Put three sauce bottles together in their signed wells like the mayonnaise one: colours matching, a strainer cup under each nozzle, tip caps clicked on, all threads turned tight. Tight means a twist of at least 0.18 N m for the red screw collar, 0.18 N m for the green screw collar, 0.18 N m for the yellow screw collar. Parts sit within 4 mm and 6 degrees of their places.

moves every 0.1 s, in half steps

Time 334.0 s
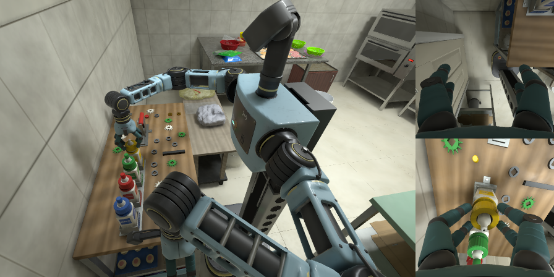C542 R418654408501600500590500543042t518471631i519529631m481529631r481471631e469600465 L489624289500600500482500598112t519566631i519434631m481434631r481566631e557588259

R502498502500422502500
hold
R502498502500480500500
hold
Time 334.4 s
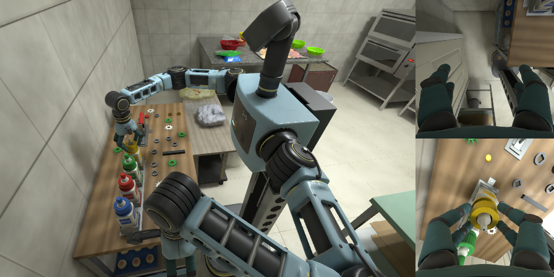C542 R418654407500600500577500564042t518471631i519529631m481529631r481471631e469599465 L489624289500600500482500598112t519566631i519434631m481434631r481566631e557588259

hold
hold
Rt500504500i500496500m500495500r500505500
R502498502500502500500
Rt500504500i500496500m500495500
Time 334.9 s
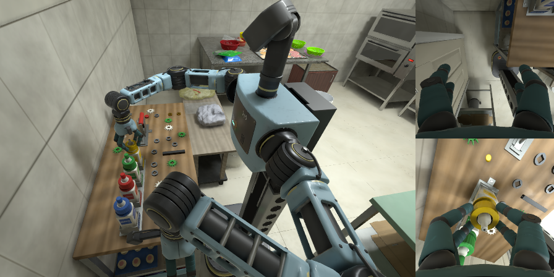C542 R418654407500600500576500565037t518473631i519526631m481526631r481473631e469599465 L489624289500600500482500598112t519566631i519434631m481434631r481566631e557588259

Rt500504500i500496500m500496500r500500501
R501500504500502500500t500502500m500496499r500504499
R501502504498506500500t500505499i500492498m500490497r500510497
R503502504500526500500t500506499i500491498m500489497r500513497
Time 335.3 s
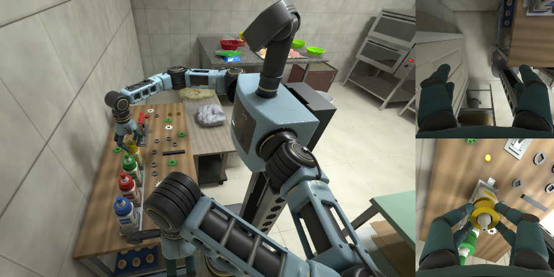C542 R418654408500600500578500563032t519475631i519524631m481524631r481475631e469599465 L489624289500600500482500598112t519566631i519434631m481434631r481566631e557588259

R502502502500550500500t500506498r500511497
R502500502500584500500
R502500502500612500500
R502500502500632500500i500491498r500511497e500502498
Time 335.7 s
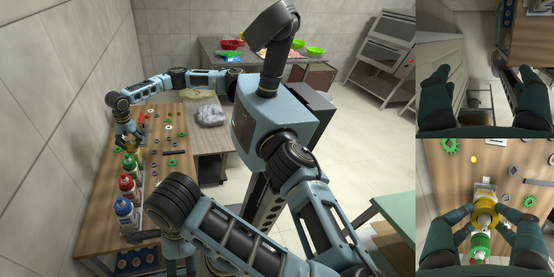C542 R418655408500600500598500522032t519476630i519524631m481524631r481475631e469600465 L489624289500600500482500598112t519566631i519434631m481434631r481566631e557588259

R502500502500642500500t500506499i500490497m500488497r500512497
R502500502500644500500t500507498i500488496m500486496r500514496
R502500502500646500500t500508498i500487496
R502500502500646500500e499504496
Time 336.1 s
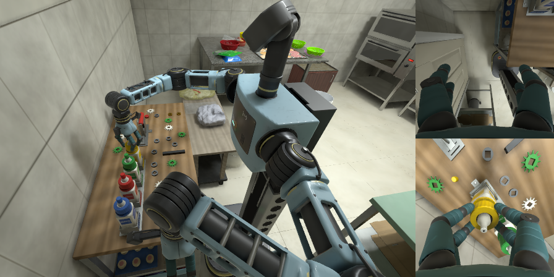C542 R418655407500600500584500446031t519476630i519523630m481524631r481475631e469600465 L489624289500600500482500598112t519566631i519434631m481434631r481566631e557588259

R503500504500646500500
R503500504500646500500r500515496
R503500504500646500500
R502500502500646500500e499504496
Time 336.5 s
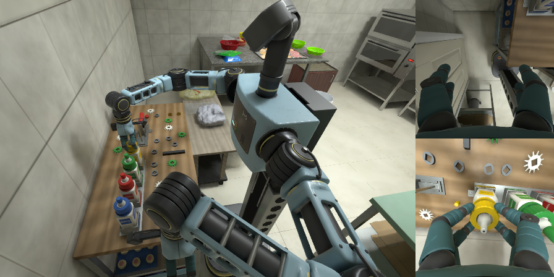C542 R418655408500600500519500402031t519476630i519523630m481524631r481476631e469601465 L489624288500600500482500598112t519566631i519434631m481434631r481566631e557588259

R502502502500646500500
R502502502500646500500
R503500504500646498500
R503500504500644498500e499504496
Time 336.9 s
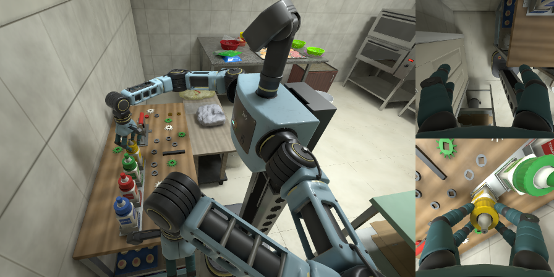C542 R418655407500600500443500418031t519476630i519523630m481524631r481476631e469602465 L489624288500600500482500598112t519566631i519434631m481434631r481566631e557588259

R501500504500644500500
R503502504500646500500
R502500502500646500500
R502502502500646500500e499506494
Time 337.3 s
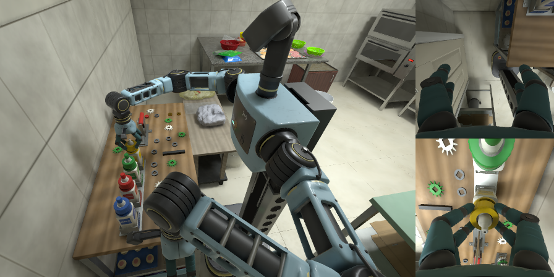C542 R418655408500600500401500484031t519476630i519523630m481524631r481476631e469603465 L489624289500600500482500598112t519566631i519434631m481434631r481566631e557588259

R502502502500646500500
R502500502500646500500
R503500504500646500500
R503500504500646500500
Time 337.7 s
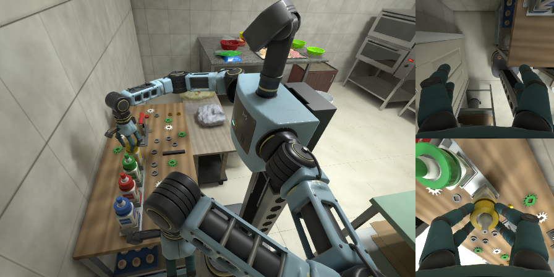C542 R418655408500600500420500560031t519476630i519523630m481524631r481476631e470604464 L489624289500600500482500598112t519566631i519434631m481434631r481566631e557588259

R503500504500646500500e499506496
R502502502500646500500
R502502502500642500500
R502500502500624500500
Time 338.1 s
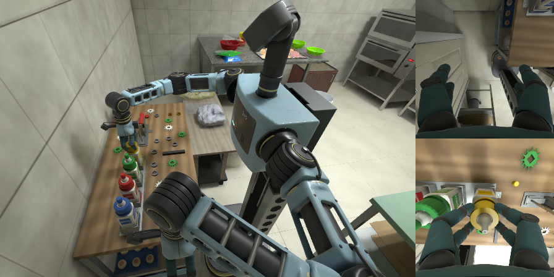C542 R418655408500600500486500599031t519476630i519523630m481524631r481476631e470606464 L489624289500600500482500598112t519566631i519434631m481434631r481566631e557588259

R502500502500598500500
R502500502500562500500
R502500502500534500500
hold
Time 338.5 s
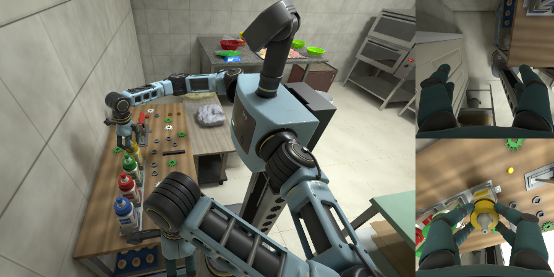C542 R418655408500600500519500598030t519476630i519522630m481524631r481477631e470607464 L489624289500600500482500598112t519566631i519434631m481434631r481566631e557588259

hold
Ri500489497m500485496r500512496
hold
Rt500504499i500494498m500492498r500506498
R503500504500504500500t499500500i500499500m500501500r500500501
Rt500498500i500502500m500502500r500498500
Rt500496500i500504500m500504500r500496500
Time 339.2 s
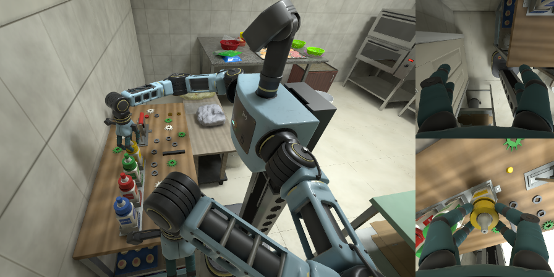C542 R418655408500600500520500598035t519473631i519524630m481526631r481475631e470607464 L489624289500600500482500598112t519566631i519434631m481434631r481566631e557588259

R502500502500502500500t500495500i500507500m500506500r500493500
Rt500494500i500508500r500493500
R502494502498496500500i500506501
R502486502498490500500t500499501i500503501r500498500
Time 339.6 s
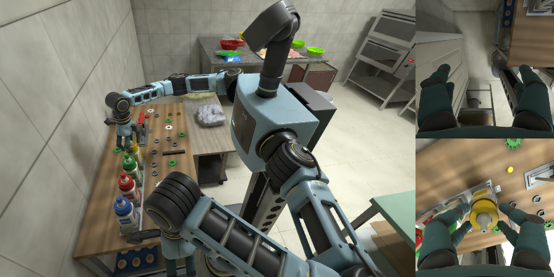C542 R418655408500600500519500598048t519467631i519532631m481531631r481468631e470607464 L489624289500600500482500598112t519566631i519434631m481434631r481566631e557588259

R502466502500480500500
R500444502500468500500i500499500e493470497
R499422504500458500500e491460496
R497408509500450500500e494456499
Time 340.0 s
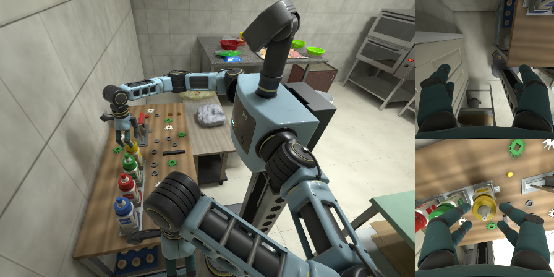C542 R418648408500600500505500600047t519468631i519532631m481531631r481468631e469603464 L489624289500600500482500598112t519566631i519434631m481434631r481566631e557588259

R495408517500448500500e494456499
R491420526500448500500
R484444537500450500500
R478470547500450500500
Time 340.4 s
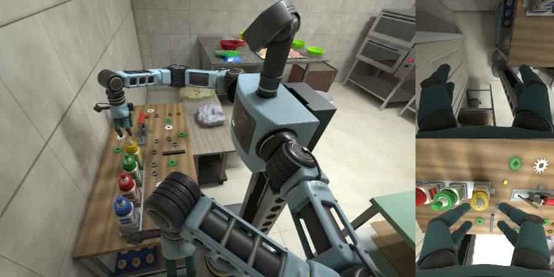C542 R416635411500600500477500597047t519468631i519531631m481531631r481468631e469597464 L489624289500600500482500598112t519566631i519434631m481434631r481566631e557588259

R472500558500448500500
R467530567500448500500
R465558575500448500500
R463576578500450500500
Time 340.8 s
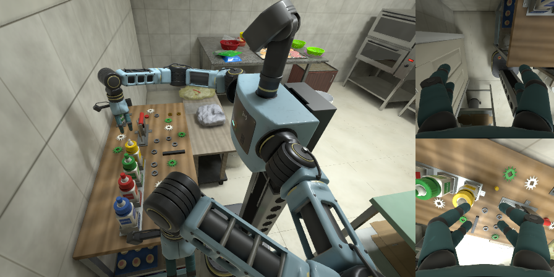C542 R410639422501600500447500585047t519468631i519531631m481531631r481468631e470597468 L489624289500600500482500598112t519566631i519434631m481434631r481566631e557588259

R467590573500448502500
R469600565500448502500
R475608553500448502500
R481614542500448502500e506532499
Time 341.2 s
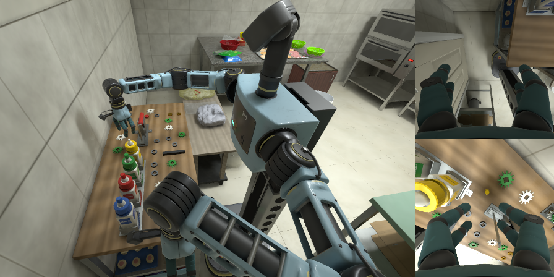C542 R405656432501600500426501567047t519468631i519531631m481531631r481468631e471603470 L489624289500600500482500598112t519566631i519434631m481434631r481566631e557588259

R487614531500448502500
R494608521500448502500
R498594513498450502500
R501578506498450502500
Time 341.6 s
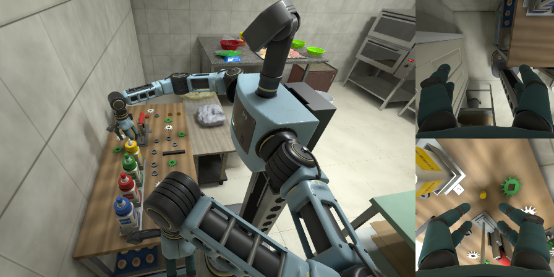C542 R404671435500600500411500546047t519468631i519531631m481531631r481468631e472608469 L489624289500600500482500598112t519566631i519434631m481434631r481566631e557588259

R502560502500454500500
R502540502500460500500
R502524500500472500500
hold
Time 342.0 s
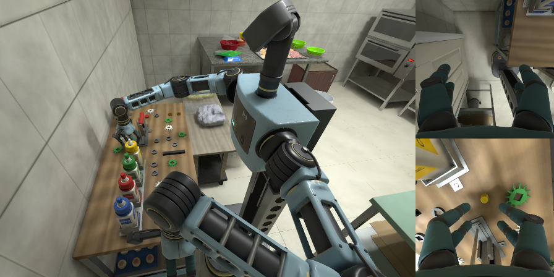C542 R403679435501600500403501523047t519468631i519531631m481531631r481468631e472611467 L489624289500600500482500598112t519566631i519434631m481434631r481566631e557588259

R502504502
hold
hold
hold
R502508500500500502500t500506500i500495500m500495500r500506500
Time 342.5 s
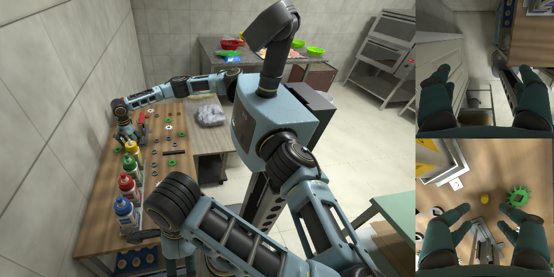C542 R403680435501600500402500522047t519468631i519531631m481531631r481468631e472611467 L489624289500600500482500598112t519566631i519434631m481434631r481566631e557588259

R502520500r500510500
R504536501t500506500i500495500m500495500r500505500
R504546501t500506500i500495500m500495500r500505500
R502544502i500495500m500495500r500503500
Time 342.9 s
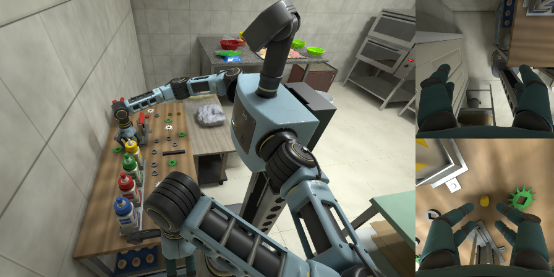C542 R404684435500600500402500522035t519475632i519526631m481526631r481475631e472613466 L489624289500600500482500598112t519566631i519434631m481434631r481566631e557588259

R502536500t500502499i500498499m500498499
R502524502t500507497i500490497m500490497r500511497
Rt500500499i500498500m500498500r500501500
Rt500499501
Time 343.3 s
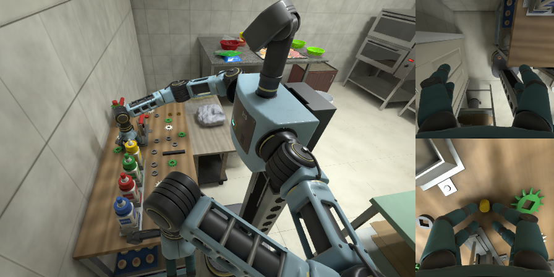C542 R403689435500600500402500522022t519481630i519519630m481520630r481482630e472615464 L489624289500600500482500598112t519566631i519434631m481434631r481566631e557588259

hold
hold
Rt500511500i500490500m500490500r500510500
Rt500504499i500496499m500496499r500505499
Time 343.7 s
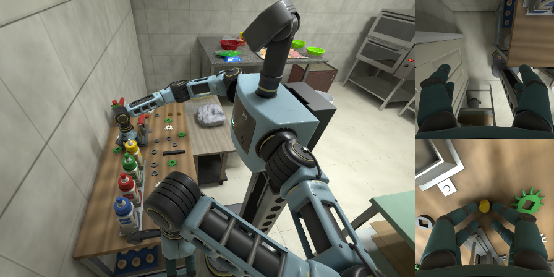C542 R403690435500600500402500522024t519480631i519520631m481520631r481480631e472615464 L489624289500600500482500598112t519566631i519434631m481434631r481566631e557588259

Rt500504500i500497500m500497500r500504500
R502498502500502500500t500505500i500496500m500496500r500505500
Rt500505501m500497501r500504501
Rt500505500m500496501
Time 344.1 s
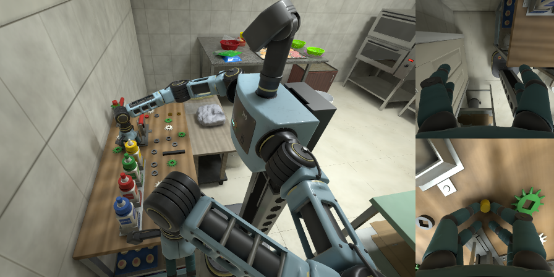C542 R403689435500600500403500523013t519486632i519516631m481514631r481487631e472615464 L489624289500600500482500598112t519566631i519434631m481434631r481566631e557588259

Rt500502499i500498500m500499500r500501500
R502498500t500505497i500493497m500495497r500505497
R504488499500498500500t500508496i500488495m500492496r500509496
R506472497t500507497
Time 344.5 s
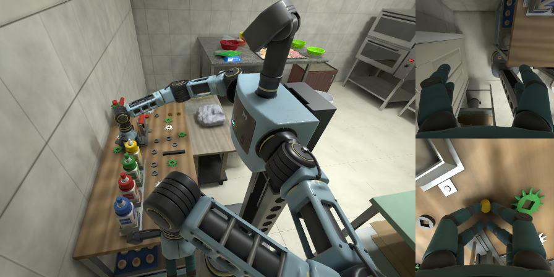C542 R404689435500600500403500522012t519488631i519515631m481509629r481493629e472615464 L489624289500600500482500598112t519566631i519434631m481434631r481566631e557588259

R509442492t500507498
R510412490i500489496e497464527
R514386487e495452529
R516370485
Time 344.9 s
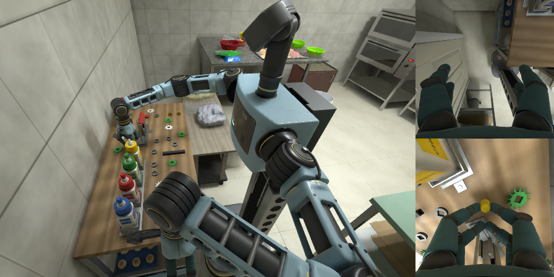C542 R405675433499600501402499522011t519487631i519515631m481508628r481494628e472611468 L489624289500600500482500598112t519566631i519434631m481434631r481566631e557588259

R517362481
R518358476
R525360469
R535368455
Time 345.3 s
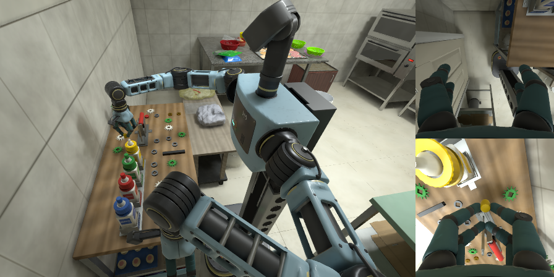C542 R408653429499600500402499522011t519487631i519515631m481508628r481494628e472603472 L489624289500600500482500598112t519566631i519434631m481434631r481566631e557588259

R544384441
R551404432
R552430430e491476481
R547452435e490480479
